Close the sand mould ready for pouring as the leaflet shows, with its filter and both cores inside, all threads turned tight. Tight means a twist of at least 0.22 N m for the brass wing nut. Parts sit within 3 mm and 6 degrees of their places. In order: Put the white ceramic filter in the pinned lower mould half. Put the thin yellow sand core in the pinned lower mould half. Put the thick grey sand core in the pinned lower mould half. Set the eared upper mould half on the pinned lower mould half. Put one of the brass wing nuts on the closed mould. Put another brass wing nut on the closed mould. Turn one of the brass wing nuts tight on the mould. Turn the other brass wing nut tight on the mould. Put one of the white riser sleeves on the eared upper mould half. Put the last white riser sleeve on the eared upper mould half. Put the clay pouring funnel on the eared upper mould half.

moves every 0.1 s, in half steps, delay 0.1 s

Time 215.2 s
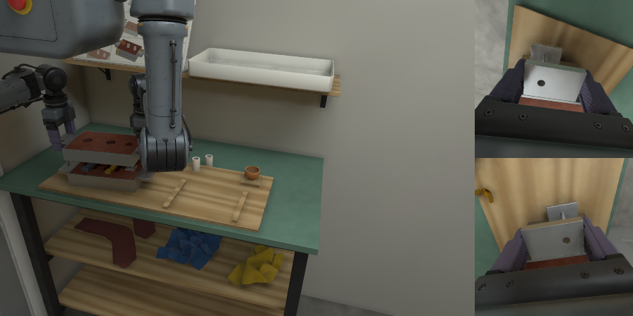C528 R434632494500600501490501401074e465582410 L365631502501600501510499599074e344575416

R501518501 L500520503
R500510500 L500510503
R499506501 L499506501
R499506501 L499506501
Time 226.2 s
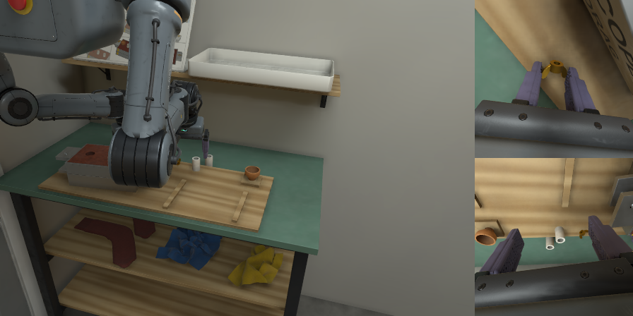C528 R467624483501596530400500505094e461569377 L406653534501599512417508444035e355582457

L492458494535508496500
L492456494537508498500e422502481
L490456493535508499500e419498495
L489454494535506499500
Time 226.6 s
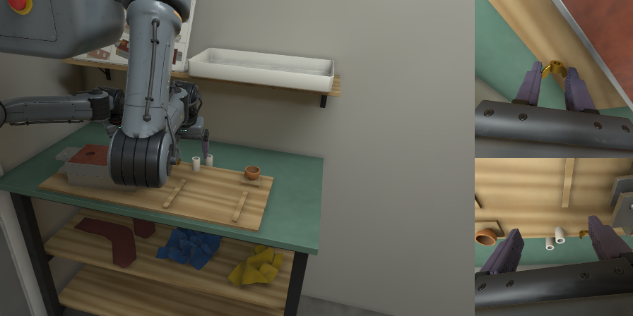C528 R467624483501596529400500505094e461569377 L403642532505591541414525455035e339582452

L492454494537506501500
L490454493538506502500
L487452493537504503500
L485450490535504505500
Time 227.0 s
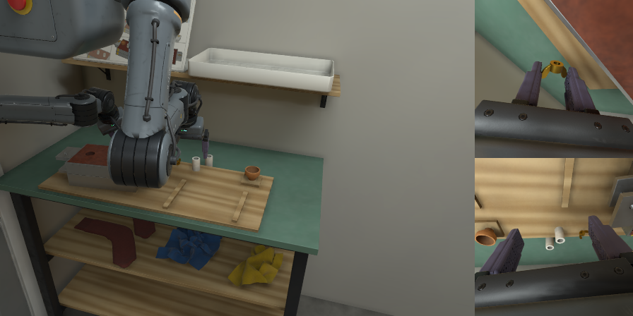C528 R467624483501596529400500505094e461569376 L401633531507579561413534466035e327580455

L482450484537502506500
L473456476537502509500e491498459
L467464468535502513500e493496429
L460476458534502515500e488490414
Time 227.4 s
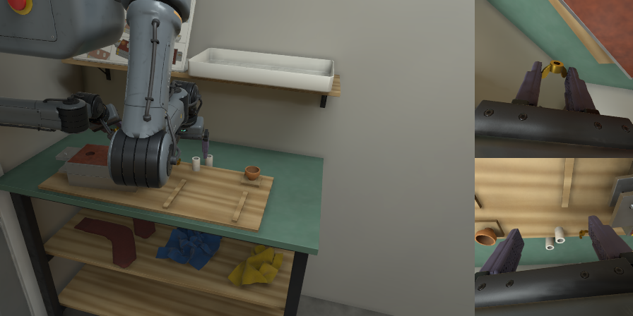C528 R467624483501596529400500505094e461569376 L396623526504560580410537477035e323580447

L455486451534502517500e486484411
L451494444531500520500e487480412
L447502443529500522500e488476416
L441510448526502527500e488474425
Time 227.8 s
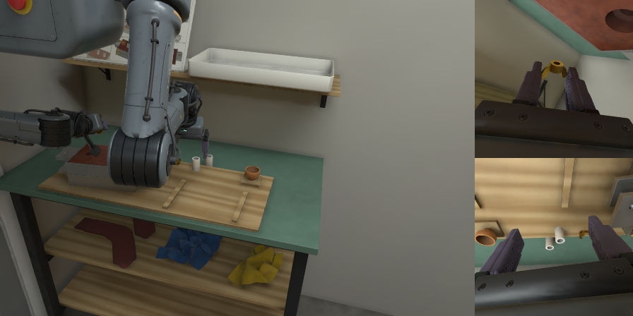C528 R467624483501596529400500505094e461569377 L385621514498540592405528486035e320575428

L434518458524502530500e492474435
L432526476519500529500e498478449
L437532489515500527500e500488472
L451534498511502523500e507496485
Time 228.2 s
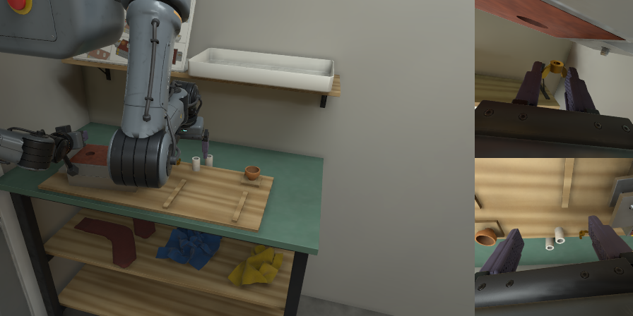C528 R467624483501596529400500505094e461569376 L371626509492524597401508490035e319571418

L467530501507502518500e513498487
L483518500e511500492
L494506500
hold
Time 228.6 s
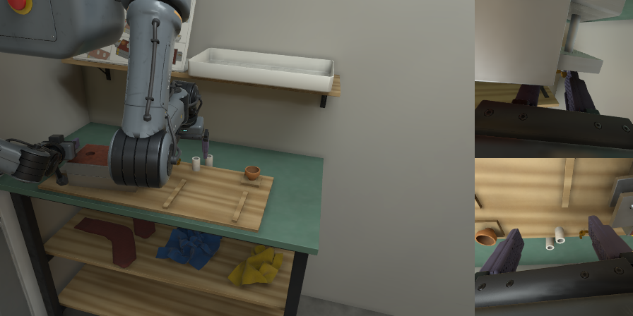C528 R467624483501596530400500505094e461569376 L366630509491521597400501491035e320570416

hold
L501504501
L501508504500500500516
hold
L500502500
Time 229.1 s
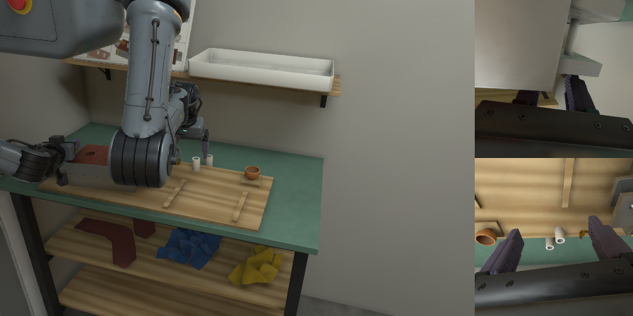C528 R467624483501596530400500505094e462569376 L367632509491521597400501491035e321571416

hold
hold
hold
hold
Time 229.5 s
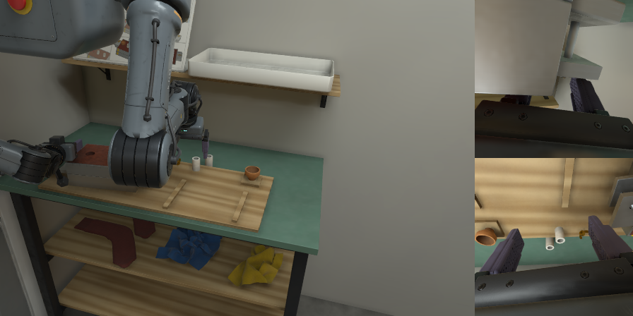C528 R467624483501596530400500505094e461569376 L366632509491521597400501491051e321571416

hold
hold
R500500497
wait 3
L500478500
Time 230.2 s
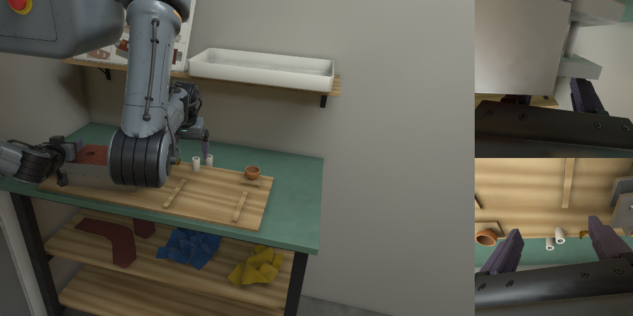C528 R467624483501596530400500505094e461569376 L366632509491521597400501491051e321571416

L500456500
L500456500
L500464500
L500470500
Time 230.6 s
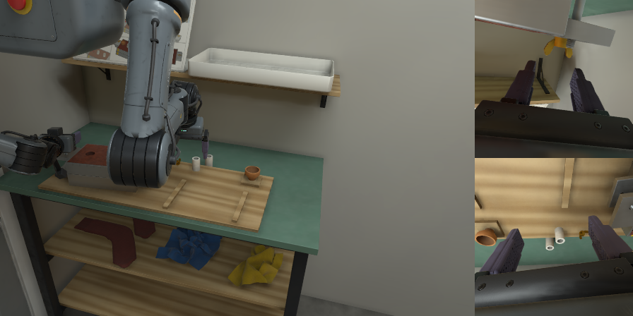C528 R467624483501596530400500505094e461569376 L366623509491521597400501491051e317569414

L500476500
L501488501
L500496500
hold
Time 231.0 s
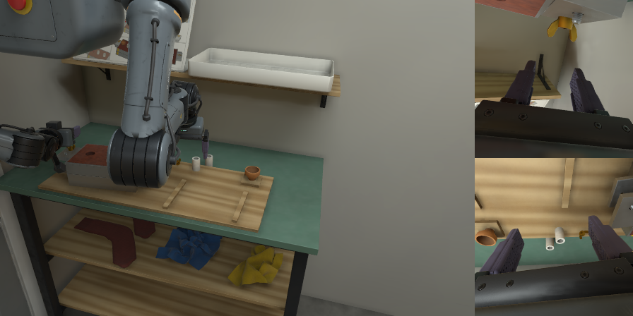C528 R467624483501596530400500505094e461569376 L366620509491521597400501491051e315568414

hold
B500499500
B499491499
B497479498
B497472498
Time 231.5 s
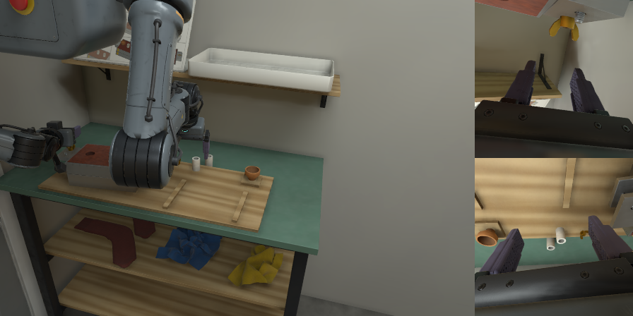C528 R473624480502596529400500505094e465569374 L372620507492521597400501491051e319568413

R504500499 B497477499
hold
hold
hold
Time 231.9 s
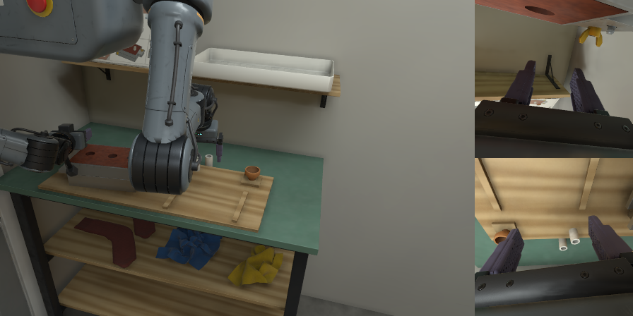C528 R476624479501596530400500505094e470569372 L376620506492521597400500491051e325568411

hold
hold
L500500500
hold
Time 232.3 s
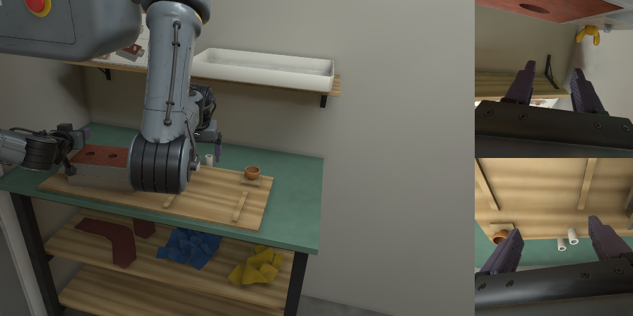C528 R477624479502596530400500505094e470569372 L376620506492521597400501491051e324568411

hold
hold
R488494520497494500500
R477488539494488497460
R467494558492484494460
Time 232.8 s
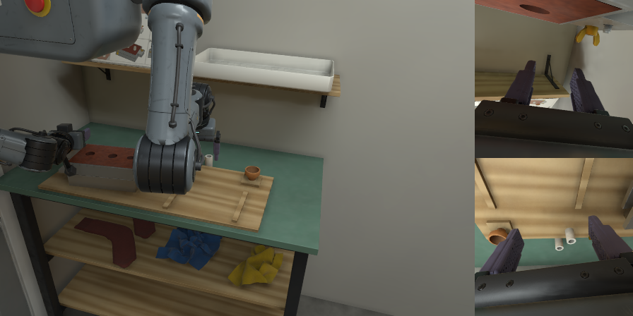C528 R473622484501596527400502499094e477572378 L376620506492521597400501491051e325568411

R458506563489480494460
R447522566487478496500
R443538564489478497500
R444546560489476497466
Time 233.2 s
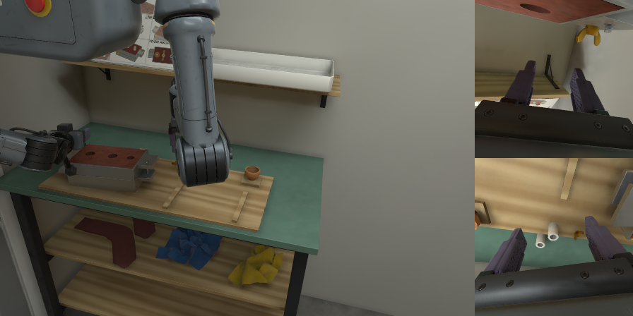C528 R464627497502598519401505485071e485580399 L376620506492521597400501491051e325568411

R445550559487476498500
R452552563487476498500
R462552567487476498500
R474550570490478498500
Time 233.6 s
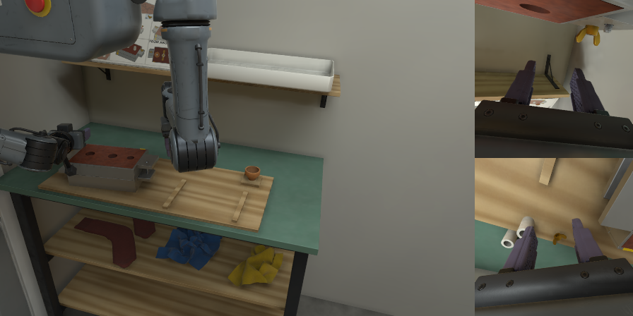C528 R454639511501600509406504466051e476582418 L376620506492521597400501491051e325568411

R482548570490478498500
R489544561492480500500
R494536554493482501500
R495530541493486501500
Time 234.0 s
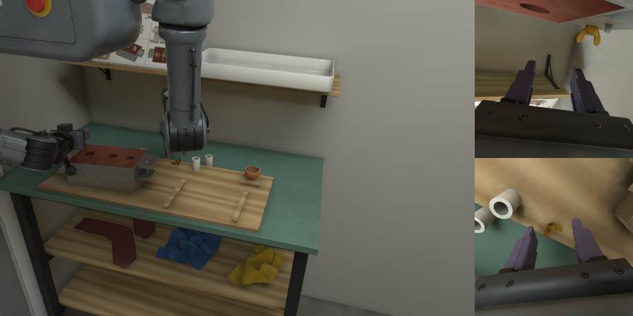C528 R451649525500600502412501452051e471580436 L376620506492521597400501491051e325568411

R495522532494490500500
R497512517
hold
hold
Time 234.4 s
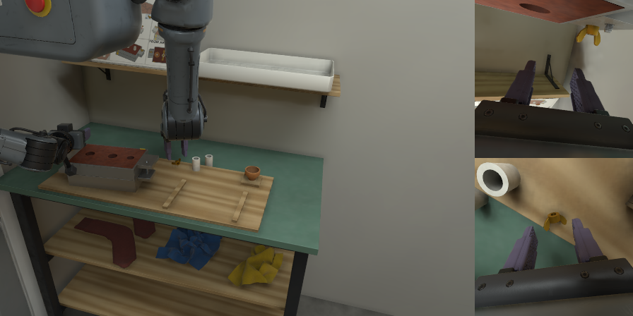C528 R450652529500600500415500448051e469579443 L376620506492521597400501491051e325568411

hold
hold
R499516501
R497530500
R496530499500498500500
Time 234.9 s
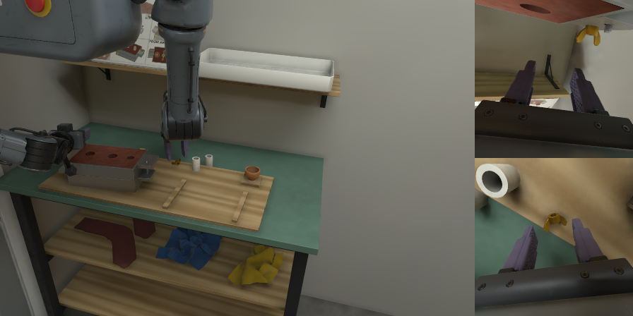C528 R450655529500600500414500448051e469578443 L376620506492521597400501491051e324568411

R497522500
R500512500
hold
hold
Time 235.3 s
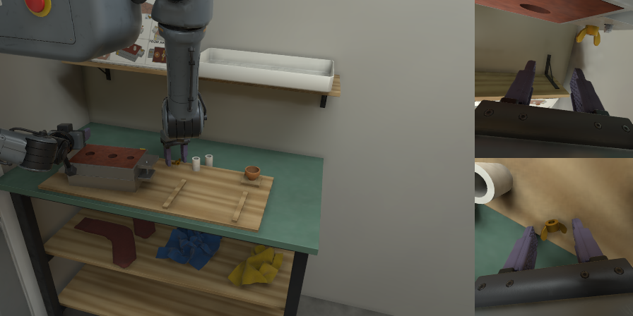C528 R450658529500600500415500447051e469578444 L376620506492521597400501491051e325568411

R500502500500500500460
R500502500500500500460
R500502500500500500460
hold
R500502500500500500460
hold
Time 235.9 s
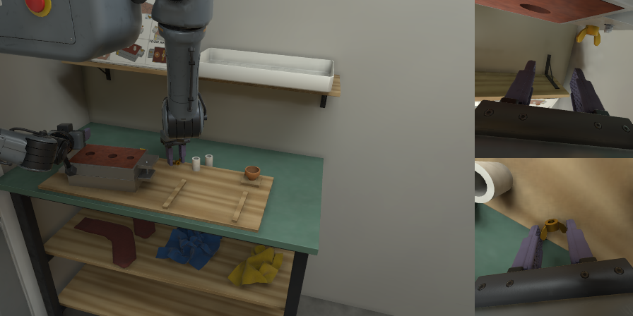C528 R450658529500600500415500447035e469578444 L376620506492521597400501491051e325568411

hold
hold
R500478500
R500456497503502500500
R496456490515502507500
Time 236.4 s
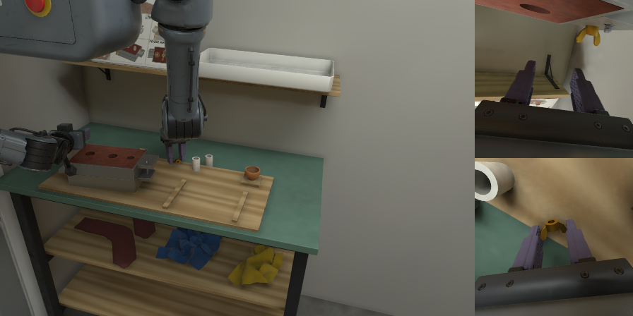C528 R449653529500600501415500448035e469579442 L376620506492521597400501491051e324568411

R492468477525502514500
R492472472529502519500
R492470474532504519500
R490470476532504519500
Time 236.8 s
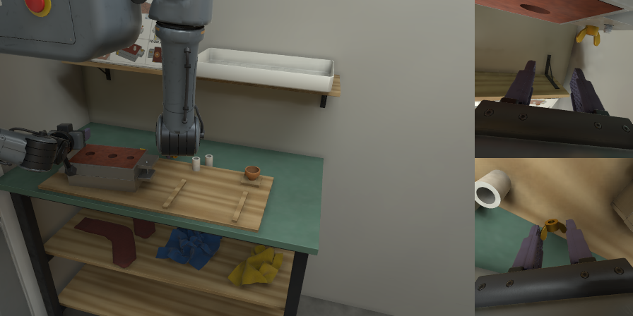C528 R448646524488597522414501450035e468582423 L376620506492521597400501491051e324568411

R492470474532502519500
R490470476534502520500
R490472476534504520500
R490472473532504519500
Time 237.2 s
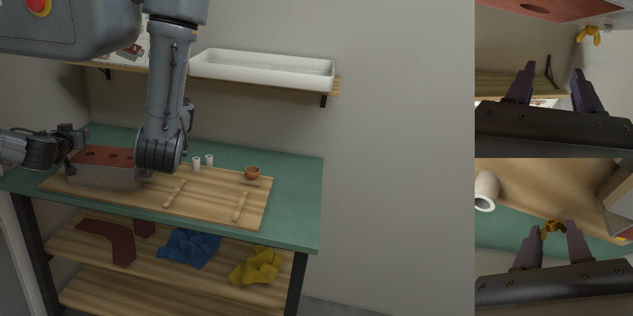C528 R446639519475586546412501452035e460580404 L376620506492521597400501491051e324568411

R489470474532502519500
R488472476531502520500
R485474476532502522500
R481478474532502522500
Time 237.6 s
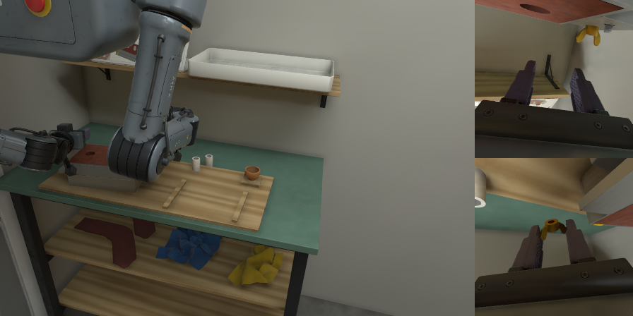C528 R443633513465568565411499453035e455576391 L376620506492521597400501491051e324568411

R479480473531502520500
R475484474531502520500
R472488474531502520500e489484472
R472492471532502522500
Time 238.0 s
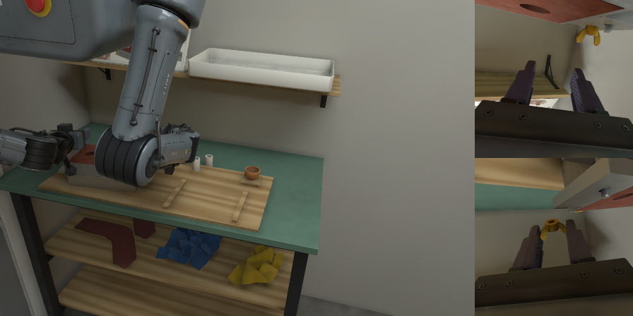C528 R437629507457542580411496455035e453572383 L376620506492521597400501491051e324568411

R476496470531502520500
R482506473528500517500
R486512477524500516500
R492510489514500509500
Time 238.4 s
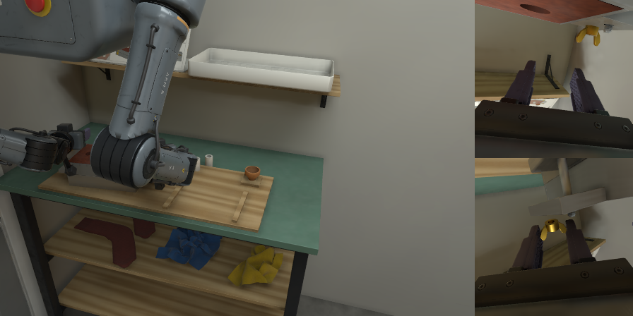C528 R433630502454521586411494454035e455572381 L376620506492521597400501491051e325568411

hold
hold
hold
R501504501
R501508501500500500516
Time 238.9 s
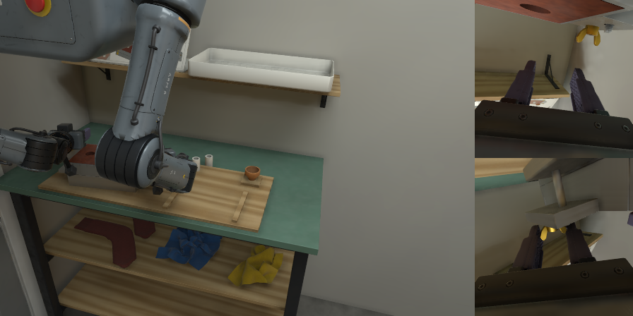C528 R433631501454519587411494454035e455572382 L376620506492521597400501491051e325568411

hold
hold
hold
hold
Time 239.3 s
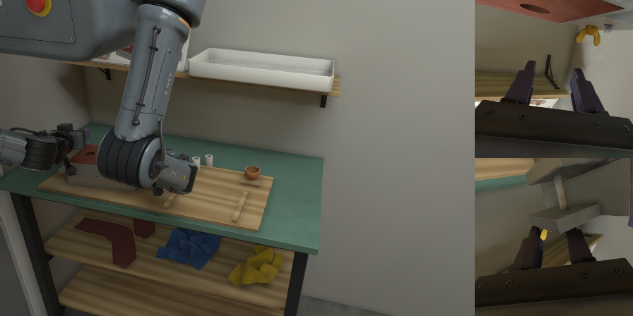C528 R433632501454519587411494454049e456572382 L376620506492521597400501491051e325568411

hold
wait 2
R500476500 L497502500484496498500
R500454500497498500500 L494504500470492495500
R500462497486494494500 L493504498465492492500
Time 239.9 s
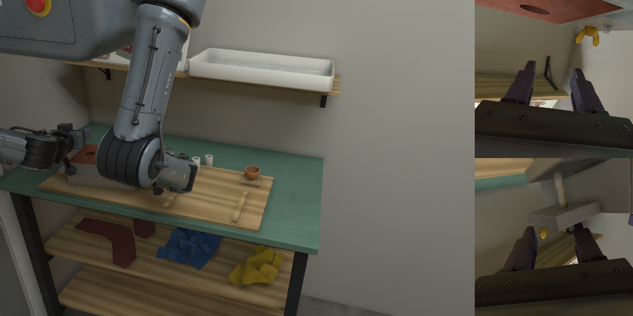C528 R433628501454519586411494454051e455571380 L376620506490528595401501489051e324567410

R501480499475490488500 L493504498463494491500
R501490499472486485500 L492504500465496492500
R501492499471486484500 L493504501465496492500
R500490497469490483500e501504507 L493504501462498492500
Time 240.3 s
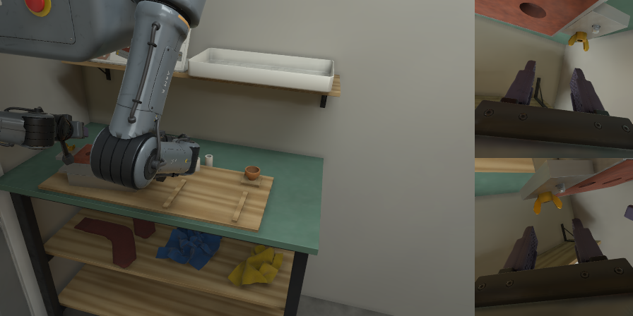C528 R433624501449542575415492447051e456570378 L374621505488556582401503484051e322566408

R500490497469492483503e497506511 L493504501463500491503
R500490497469492483500e500508517 L492506500465500492500
R503492497469494480500e498510521 L493506498465502492500
R501498496469498480500 L492506500463506494500
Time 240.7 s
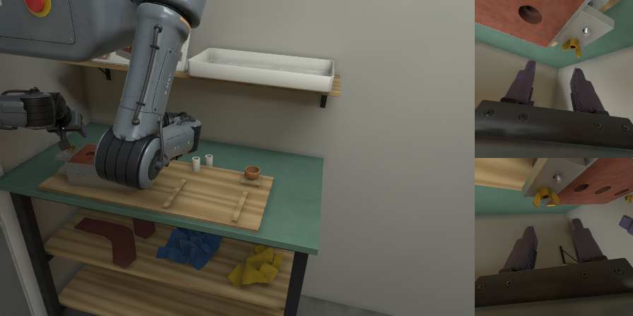C528 R434621500453565560417491445054e456572382 L372622505493577563401504484051e322566411

R499504496469502480500 L489508500463510494500
R501506499471506478500 L493508501465512492500
R501508499471508478500 L493506501466514494500
R500510497469510480500 L492506500467518498500
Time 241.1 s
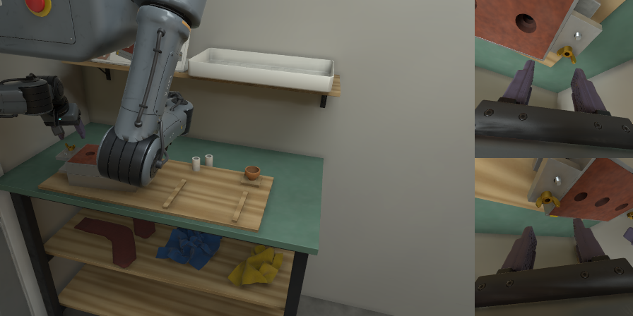C528 R433622499464581547414492449054e456574386 L371624506500590544401505490054e318567415

R501510496471514481500 L490508498467520501500
R504512496472516483500 L490510496469522502500
R504512499472518483500 L493510496472524502500
R500508500473518484500 L492510500474526505500
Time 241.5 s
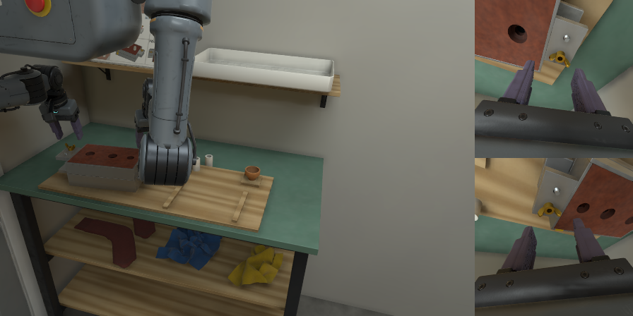C528 R434625499480593530409493460054e474580398 L369625505504598521400503505054e341571408

R500508500473520484500 L493510501476526507500
R500510500472520485500 L493512501477522508500
R500510500473520487500 L494514500482518507500
R499510499476520490500 L497510500490510504500
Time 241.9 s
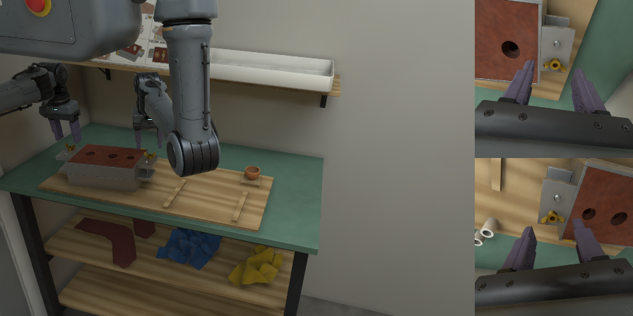C528 R434627499494599512403497475054e478582414 L367628505501600503403500522054e343576417

R501512499480516491500
R499510499487508496500
hold
R500500500
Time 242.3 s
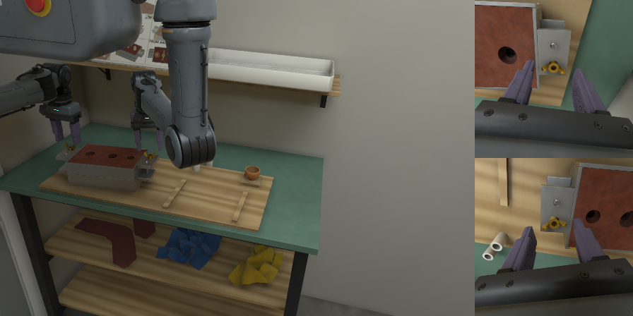C528 R434629498500600500401500485054e476582419 L367629505500600500403500525054e343576418

hold
hold
hold
R500510500500502500500 L500512503
R500522500500504500500 L501522504499502499500
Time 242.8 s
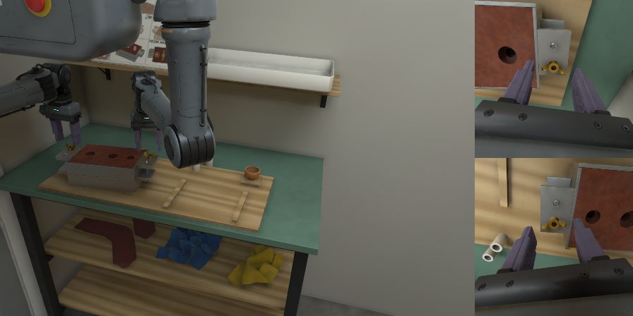C528 R434630498500600500401500485054e476582419 L367630505500600500403500525054e343576418

R500526500 L501524504
R500520500 L501522501
R499512499
L499504499
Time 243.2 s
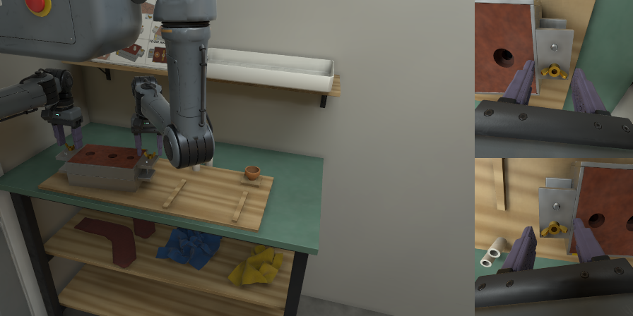C528 R434634498500600500401500487054e476582418 L367634506500600500403500526054e346577418

hold
R500500500500500500460 L500500500500500500460
R500500500500500500460 L500500500500500500460
R500500500500500500460 L500500500500500500460
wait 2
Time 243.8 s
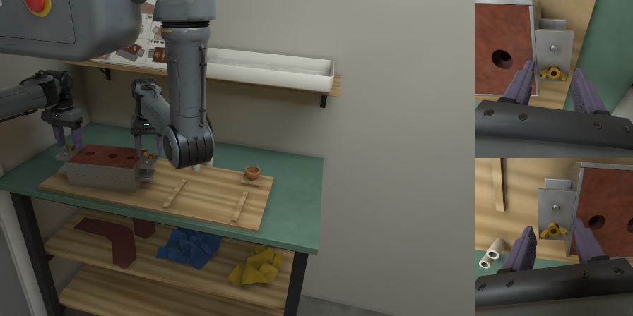C528 R434634498500600500401500487054e476582418 L367634506500600500403500526050e346577418

L500500500500500500460
L500500500500500500490
R500500500500500500461 L500500500500500500490
L500500500500500500490
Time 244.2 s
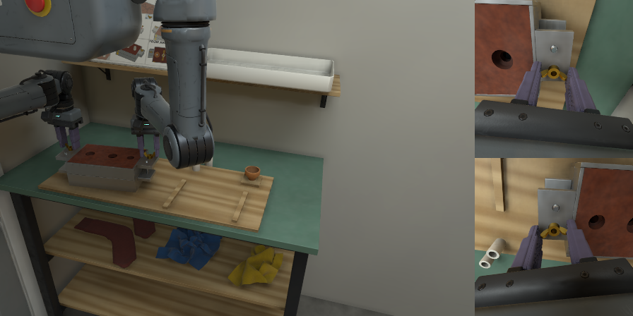C528 R434634498500600500401500487036e476582418 L367634506500600500403500526037e346577418

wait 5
R500490500 L500488500
R500480500500492500500 L500480500500492500500
R501484501500454500500 L499486501499454501500
R501496499499420499500 L500496500499420501500
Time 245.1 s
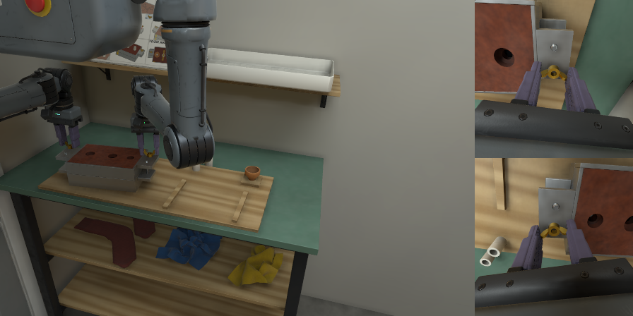C528 R434631498500600500402500479036e475582418 L367632506500600500402500519037e344577419

R499500490500426500500 L500500492500426500500
R496500482500450500500 L499500479500450500500
R496500476500462500500 L499500473500462500500
R496500476500464500500 L499500476500464500500
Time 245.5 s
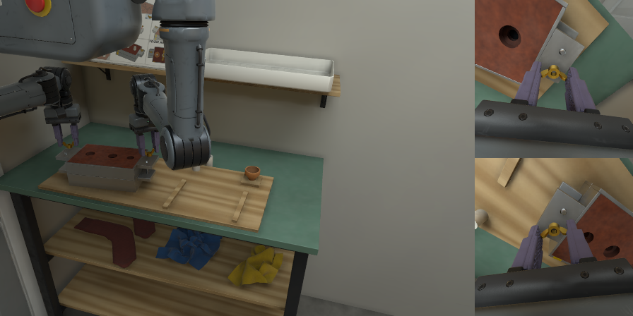C528 R433631495500600500426500433036e474582415 L366631502500600499405500467037e339575417

R497500477500464500500 L499500476500464500500
R499500479500466500500 L499500476500466500500
R499502487500480500500 L499502484500480500500
R499504496500494500500 L500504497
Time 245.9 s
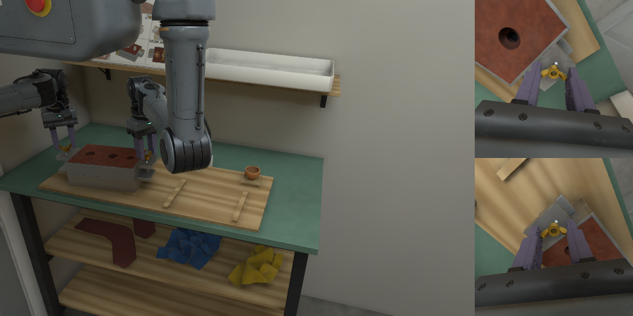C528 R433631491500600500442500418036e475582411 L366632498500600499415500447037e336573414

R499506501 L501504501
R499506501 L500506500500500500500
R500506500 L500506500
R500506500 L500506500
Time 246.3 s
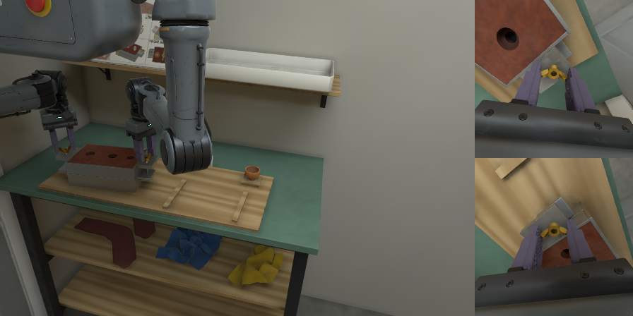C528 R432633491500600500443500418037e475582411 L366633498500600499416500446037e337573414

hold
hold
R500502500500546500500 L499502501500546500500
R500504500500592500500 L499502501501592499500
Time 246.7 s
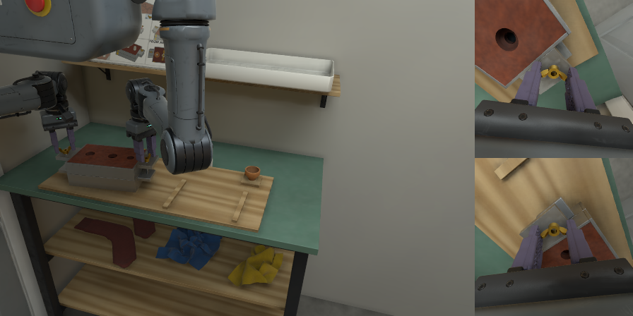C528 R433633491500600500432500426037e476582411 L366633498500600499409500458037e338573413

R500504500500608500500 L501502501501608499500
R500504500500610500500 L501502501500610500500
R500504500500610500500 L501502501500610500500
R500504500501610501500 L501502501500612497500
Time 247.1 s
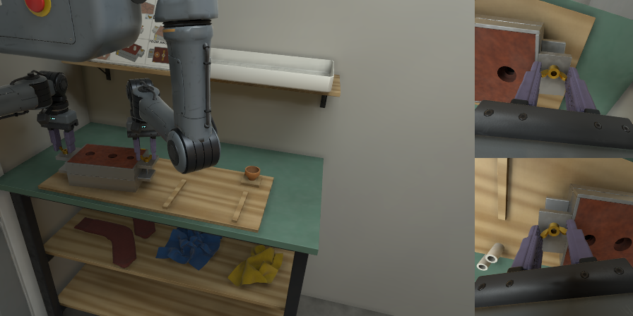C528 R433633491500600500400500509037e480582414 L366633498500600499412500547037e343573411

R500504500501610501500 L501502501500612497500
R500504500500604500510 L501502501501604499510
R500504500500566500507 L501502501500564500507
L501502501500524500500
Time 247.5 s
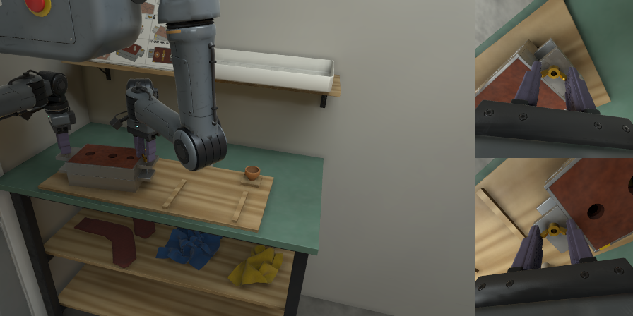C528 R432633491500600500422500563037e482582417 L366633498500600499452501588037e348573410

hold
hold
hold
R503498503 L503500500
